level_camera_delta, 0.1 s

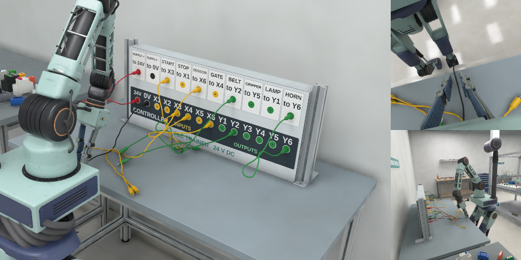R -340 753 1395, -22 93 -30, -82 0 58, 24. Base. Camera 796, 2 41 91, 100 -6 0

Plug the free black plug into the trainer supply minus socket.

R500504500500500500500 B500500500
